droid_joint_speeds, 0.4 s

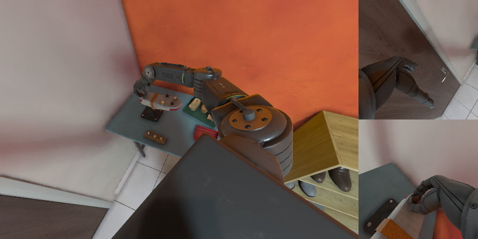R joints 58 46 -67 55 88 -41 -29, 646 -359 957, 3 -3 -100, 90 44 1, 25, tips 12 21 105, 20 58 106, 6 58 106, -8 33 55, -18 33 50. L joints 16 147 -2 75 150 -81 -11, 367 434 1552, 0 0 -100, -100 0 0, 81, tips 13 10 103, 18 -89 104, 3 -89 105, -11 -90 102, -24 -88 86. Torso joints 862. Base. Head -50 54. Camera 100 -56 1522, 38 -44 -81, -76 -65 0

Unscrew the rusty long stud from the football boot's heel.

[0.05, -0.11, 0.01, -0.15, 0.01, -0.04, -0.06, 0.77, 0.001, 0.004, 0.001, -0.001, -0.008, 0.000, 0.000, -0.008, -0.001, 0.000, 0.000, 0.000, 0.000, 0.000, 0.000, 0.00, 0.00, 0.00, 0.00, 0.00, 0.00, 0.00, 0.00, 0.000, 0.000, 0.000, 0.000, 0.000, 0.000, 0.000, 0.000, 0.000, 0.000, 0.000, 0.000, 0.000, 0.000, 0.000, 0.000, 0.000, 0.000, 0.000, 0.00, 0.00]
